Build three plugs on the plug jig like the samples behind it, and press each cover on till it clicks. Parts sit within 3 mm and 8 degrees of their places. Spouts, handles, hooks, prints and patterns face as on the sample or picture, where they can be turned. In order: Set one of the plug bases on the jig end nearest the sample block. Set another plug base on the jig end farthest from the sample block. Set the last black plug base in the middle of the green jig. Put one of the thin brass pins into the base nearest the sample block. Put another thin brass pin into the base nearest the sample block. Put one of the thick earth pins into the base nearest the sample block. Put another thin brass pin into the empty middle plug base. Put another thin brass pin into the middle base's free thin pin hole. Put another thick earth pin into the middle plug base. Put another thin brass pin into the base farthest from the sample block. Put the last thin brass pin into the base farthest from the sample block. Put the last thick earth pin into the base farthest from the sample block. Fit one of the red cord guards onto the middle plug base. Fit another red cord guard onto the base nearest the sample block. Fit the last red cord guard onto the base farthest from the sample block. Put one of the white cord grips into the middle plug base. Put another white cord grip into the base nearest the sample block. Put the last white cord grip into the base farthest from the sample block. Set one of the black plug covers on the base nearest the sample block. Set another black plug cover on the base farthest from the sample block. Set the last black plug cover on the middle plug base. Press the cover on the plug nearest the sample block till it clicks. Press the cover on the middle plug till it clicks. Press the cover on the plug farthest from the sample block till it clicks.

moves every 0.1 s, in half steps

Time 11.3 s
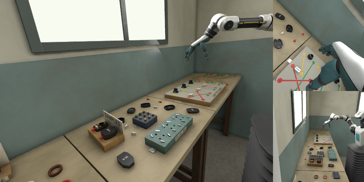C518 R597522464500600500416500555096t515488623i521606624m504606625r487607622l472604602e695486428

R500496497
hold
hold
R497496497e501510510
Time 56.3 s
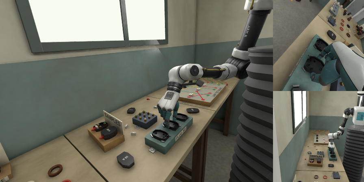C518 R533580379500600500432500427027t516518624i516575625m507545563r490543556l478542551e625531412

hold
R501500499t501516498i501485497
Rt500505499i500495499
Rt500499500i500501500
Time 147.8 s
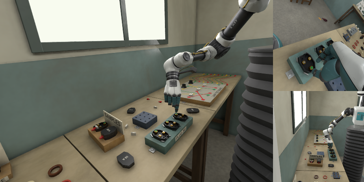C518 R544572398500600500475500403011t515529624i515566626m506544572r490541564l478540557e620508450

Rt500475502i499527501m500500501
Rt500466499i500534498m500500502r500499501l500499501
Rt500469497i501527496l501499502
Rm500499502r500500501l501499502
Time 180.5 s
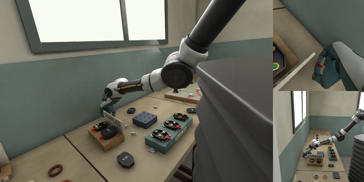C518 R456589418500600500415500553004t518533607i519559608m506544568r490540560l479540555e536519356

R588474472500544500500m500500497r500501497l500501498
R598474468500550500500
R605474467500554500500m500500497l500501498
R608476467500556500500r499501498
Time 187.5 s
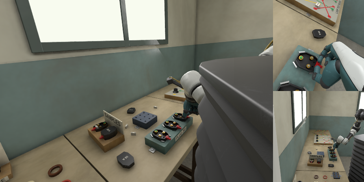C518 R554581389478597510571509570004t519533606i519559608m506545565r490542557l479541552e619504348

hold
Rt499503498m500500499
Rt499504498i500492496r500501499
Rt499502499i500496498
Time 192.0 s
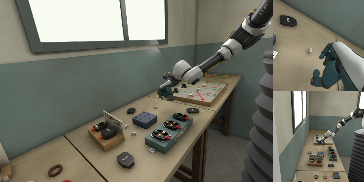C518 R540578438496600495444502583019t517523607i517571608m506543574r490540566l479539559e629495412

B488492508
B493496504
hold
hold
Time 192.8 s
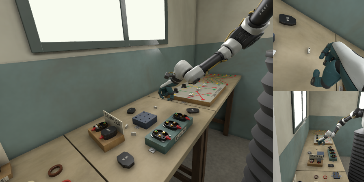C518 R541578439496600495443502582019t517523607i517571608m506543574r490540566l479539559e631495414

R465500515504474499500
R445514524506462497500
R436530529507454496500
R440536528506458497500
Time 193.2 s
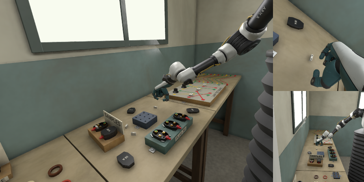C518 R532581444499600497425501567019t517523607i517571608m506543574r490540566l479539559e624503410

R455536519506468500500
R476524510504482499500
R490510501503492500500
hold
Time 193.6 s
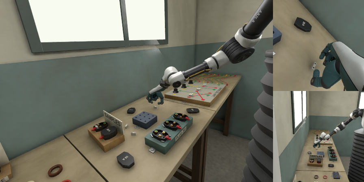C518 R525587447500600500416500554019t517523607i517571608m506543574r490540566l479539559e616510405

hold
hold
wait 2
R501496499
hold
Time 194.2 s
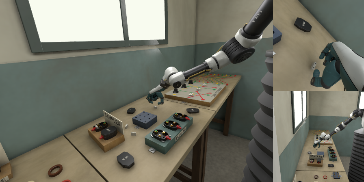C518 R526587447500600500416500554019t517523607i517571608m506543574r490540566l479539559e617510405

R501496499
hold
hold
R499506499500504500500
R497516497500506500500
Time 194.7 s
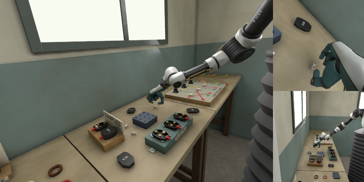C518 R526587447500600500416500555019t517523607i517571608m506543574r490540566l479539559e616510405

R497522497501506499500
R497522497
R500518497
R500510497
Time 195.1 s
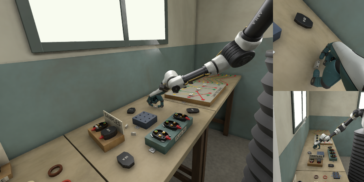C518 R525592447500600500418500557019t517523607i517571608m506543574r490540566l479539559e614514401

hold
R500498497
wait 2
Rt500505500i500495500
hold
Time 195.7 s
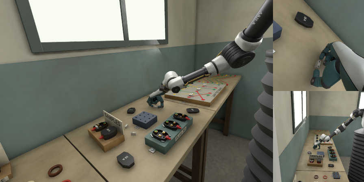C518 R525593447500600500418500557018t517524607i517570608m506543574r490540566l479539559e613514401

Ri500495500
Rt500502500i500495500
Ri500495500
Rt500502500i500495500
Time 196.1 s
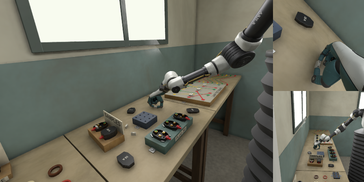C518 R525593447500600500418500557011t517528607i518564608m506543574r490540566l479539559e613514401

Rt500500499i500499499
Rt500502498i500498498m500500497r500500497l500500498
R501490493500498500500t501503498i501497498l501500497
R503474483500492500500t501505498i501495498m500500497r500500497
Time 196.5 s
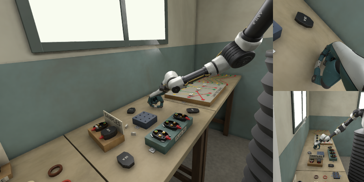C518 R526592447500600500418500557010t517529606i518563607m506543572r491540564l479539557e614514401

R505460459500478500500t500504499m500500497r500500497l501501498
R510458428500460500500m500500497l500500498
R515462404500446500500m500500497r500500497l500500498
R516464391500440500500m500500497r500500497l500500498
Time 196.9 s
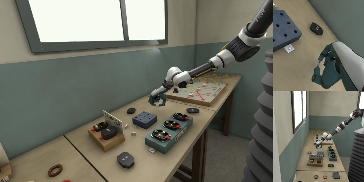C518 R528585435500600501407500535009t518529606i518563608m506544568r491540561l479539555e623508406

R514466388499438501500
R515470387499436499500m500500497r499501497l500501498
R515474387499436499500
R515476387499436499500
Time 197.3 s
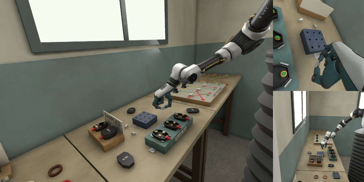C518 R531580412500600501400500493009t518529607i518563608m506544565r490541557l479540552e629501411

R514478388497438500500m500501498r500501499l500501499
R515480387499436499500
R514486388499436499500
R512492390499438501500i501494498r500502499
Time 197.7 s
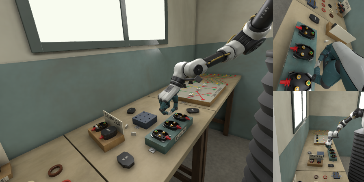C518 R535576390500600501413501451009t518529607i518563608m506545563r490541557l478541551e630502409

R509502407499448501500
R506516435499464499500
R502520465499480499500
hold
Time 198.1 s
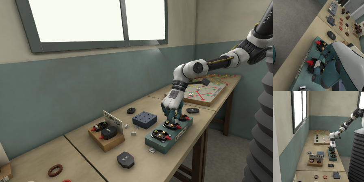C518 R536579377500600500429500429009t518529607i518563608m506545563r490543556l478541551e629512400

R499502496
hold
hold
R499500499
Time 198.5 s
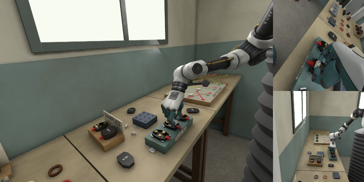C518 R536579376500600500430500429009t518529607i518563608m506545563r490543556l478541551e629513399

R497504497
R497506497
R499508499
R500506500
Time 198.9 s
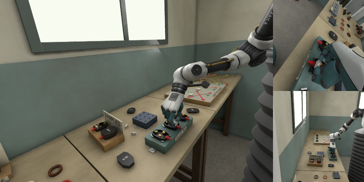C518 R536581376500600500430500429009t518529607i518563608m506545563r490543556l478541551e629514398

R500506497
hold
hold
hold
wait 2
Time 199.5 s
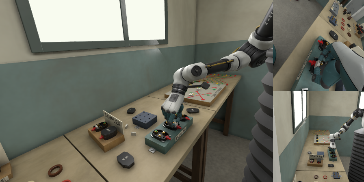C518 R536582376500600500430500429009t518529607i518563608m506545563r490543556l478541551e629515397

hold
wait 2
R499498499t500502499i501496498
R499500499t500501500i500499500
R499498499t500498500i500502500
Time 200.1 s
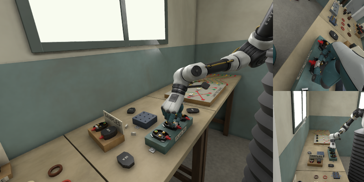C518 R536582376500600500430500429010t518529607i518563608m506545563r490543556l478541551e629515397

R497494497t500496501i500504500
R489482500500506500500t499494500i499507499m500500501r500500501l500500501
R473474501500516500500t499495500m500499505r500498504
R445478504500534500500t499497499m500498507r500499503l500498505
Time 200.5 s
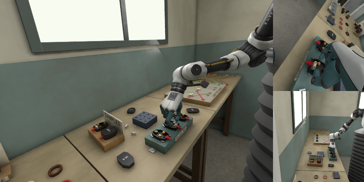C518 R534580377500600500427500432019t517523607i517570608m506544565r490542558l478541552e628515398

R419490506501550499500m500499507r500498506l500499503
R405500509501560499500m500500506r500500504l501497504
R398506511500564500500r500500504l501498503
R397512512500566500500r500500502
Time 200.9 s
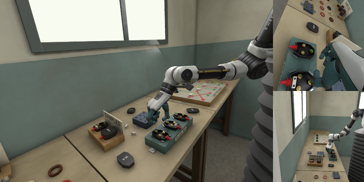C518 R516579379500600499406500465020t516522606i517571608m506543573r490541563l479538557e617526383

R398514511501564501500r500500502
R401518511503564500500m500500501l500501501
R408522509503560500500r500499501
R428524507503546500500r500499501l500501501
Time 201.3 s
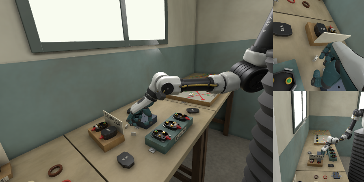C518 R497583381501600499400501508020t516522606i517571608m506543574r490541565l479539559e599532366

R450522504501532501500
R476514501
R493504499501506501500
hold
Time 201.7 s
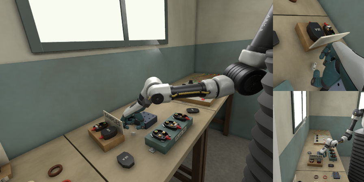C518 R490587382500600499403500523020t516522606i517571608m506543574r490540566l479539559e592531361

hold
hold
hold
R500506500500498500500
R500516500500494500500
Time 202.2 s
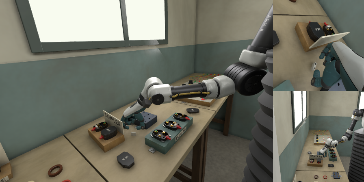C518 R490587381500600500403500522020t516522606i517571608m506543574r490540566l479539559e592531361

R500522500
R501522499
R501518499
R501512499
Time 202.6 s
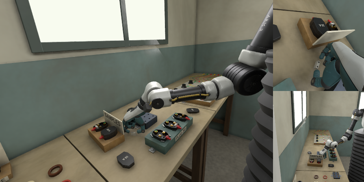C518 R490592382500600500402500520020t516522606i517571608m506543574r490540566l479539559e591531361

hold
hold
hold
Rt501505500i501495500
hold
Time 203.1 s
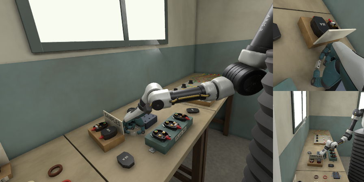C518 R490593382500600500402500520018t517523606i517570608m506543574r490540566l479539559e591531361

Ri501495500
Rt500502500i500495500
Ri500495500
Rt500502500i500495500
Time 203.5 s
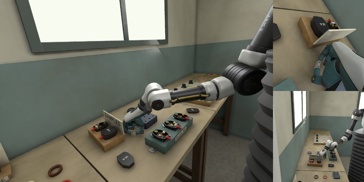C518 R490593382500600500402500520011t517527607i518563608m506543574r490540566l479539559e591531361

Rt500499499i500499499
Rt500502498i500498498m500500498r500500498l500500499
Rt501504498i501497498m500500497r500500497l501500497
Rm500500497
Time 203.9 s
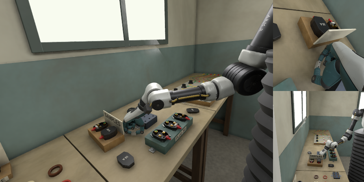C518 R490593382500600500402500520010t517528606i518563607m507543572r490540564l479539558e591531361

R504488499500496500500t500504499i501495498m500500497r500500497l501501497
R510470499500490500500m500500497r500500497
R527454499500476500500m500500497r500500497l500500498
R551448495500458500500m500500497r500500497l500500498
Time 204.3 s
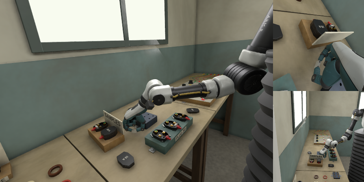C518 R492588382500600500401500513009t518529606i518563608m507543569r491540561l479540555e594531363

R569448482500444500500
R578448468500438500500m500500497r499501498l500501498
R577452450500436500500
R573458431500436500500
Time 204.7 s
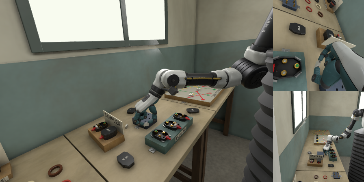C518 R507578377500600501404500472009t518529606i518563608m507543565r490541558l479541552e608530375

R567472423499436499500m500501498r500501498l500501499
R560488424499438499500
R547506440499448499500
R531524461499464499500m500501499r500502499
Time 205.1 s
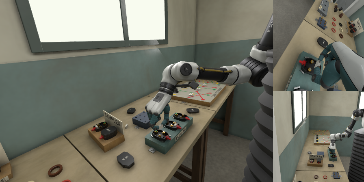C518 R519576363499600501423500436009t518529606i518563608m507544563r490541556l478542551e615530375

R516526479499480499500
R506516492
hold
hold
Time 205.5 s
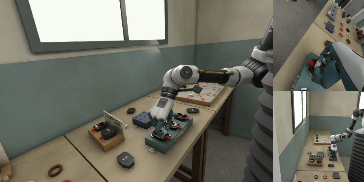C518 R521580360500600500429500430010t518529606i518563608m507545563r490543556l478542551e615530373

hold
R499500499
R499502499500498500500
R500506497
R500508497
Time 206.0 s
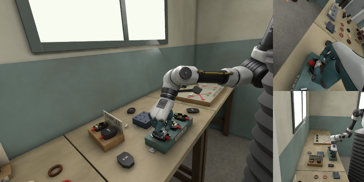C518 R521581360500600500430500429010t518529606i518563608m507545563r490543556l478542551e615530373

R500508497
R499504499
hold
hold
R501498499
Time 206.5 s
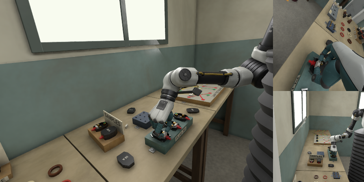C518 R521582360500600500430500429010t518529606i518563608m507545563r490543556l478542551e615530373

hold
hold
R500500497t499501499i500497499
Rt500499500i500499500
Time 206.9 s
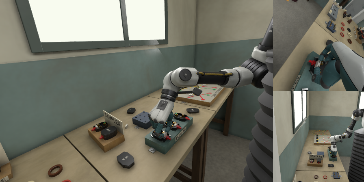C518 R521582360500600500430500429010t518529606i518563608m507545563r490543556l478542551e615530373

Rt500498500i500502500
R497494500t500495501i500504500
R493482504500506500500t499493500i499507500m500499503r500499502l500499501
R483472514500514500500t499495500m500499506r500497503l500498504
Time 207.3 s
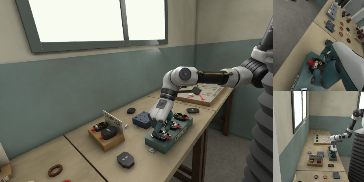C518 R520580361500600500428500431019t517523607i517569608m507544564r490542557l478541552e615530373

R463476534500530500500t499498500r500498506l500499503
R444488552500544500500m500500506r500499504l501499505
R432498565500556500500t500501500m500500506
R426502567500560500500r500500502l501499504
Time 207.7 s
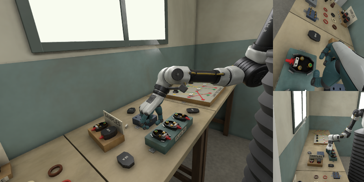C518 R509578372500600499410500457020t517522607i517571608m507544573r490540562l479539557e610529376

R425506569503560500500r500500502l500500502
R426508567503560500500r500500502l500500502
R426510567501560501500r500500502l500500501
R429512567501560501500r500500502
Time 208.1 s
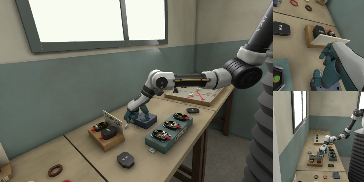C518 R494581386500600499400500497020t517523607i517571608m507544574r490540565l479539560e598529373

R430516566503558500500r500500502
R437520559503554500500
R450520543501542501500
R469518528501528501500
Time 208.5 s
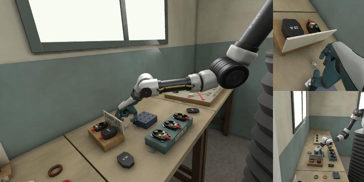C518 R482585397500600499405500530019t517523607i517571608m507544574r490540566l479539560e583527369

R484512513
hold
hold
hold
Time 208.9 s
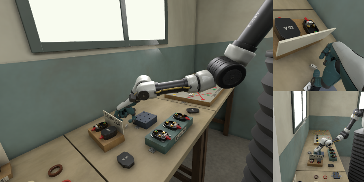C518 R481586398500600500406500533019t517523607i517571608m507544574r490540566l479539560e580526368

hold
hold
R503496500500502500500
hold
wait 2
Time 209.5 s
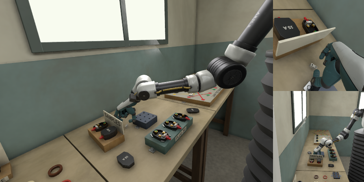C518 R481586399500600500406500534019t517523607i517571608m507544574r490540566l479539560e580526368

R501506499t501505500i501495500
R501516499
R501522499i500495500
R501522499i500495500
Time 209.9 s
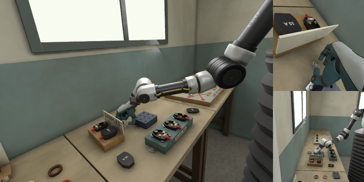C518 R481590399500600500406500534012t518528607i517566608m507544574r490540566l479539560e579526368

R500516497t500501500
R500510497t500502500
hold
R501498499t500503498i501496498r500500499l500500499
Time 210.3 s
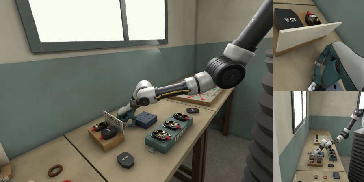C518 R481593399500600500406500534008t518530607i518562608m507544574r490540566l479539560e578526367

R501496499t500502500i500500499r499500500l501500500
Rt500501500i500501500r499500500
Rr500500501
Rt500504500i500496501
hold
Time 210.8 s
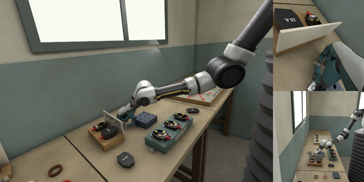C518 R481593399500600500406500534004t518533606i518560608m507544574r490540566l479539560e578526367

Rt500504500i501495500
Ri501495500
Rt500502500i501495500
Rt500497500i500499500
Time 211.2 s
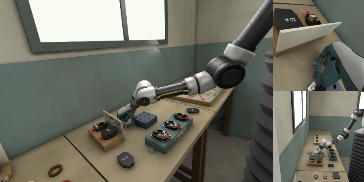C518 R481593399500600500406500534000t518536607i519555609m507544574r490540566l479539560e578526367

Rt500500498i500498498r500500499l500500499
Rt500503497i500497497m500500497r500500497l500500497
R504486499500502500500
R511464497t501504499i501496498m500500497r500500497l501500497
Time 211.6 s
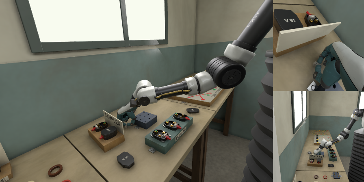C518 R481591399500600500406500535000t518536605i519555607m507544571r490540564l479539557e578526367

R533444496500506500500m500500497r500500497
R565438492501512499500m500500497r500500497l501501498
R592442491500518500500i501495498m500500497r500500497l500500498
R609450488500520500500t500504499m500500497r500500497l500500498
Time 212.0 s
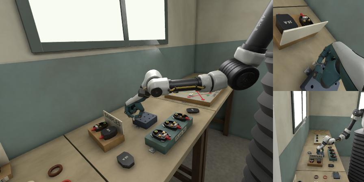C518 R495580398500600500410500543000t518536606i519554608m507544567r490540560l479539554e593529370

R615460488500522500500
R616468487500522500500m500500497r500501498l500501498
R615474488500522500500
R617478488500522500500
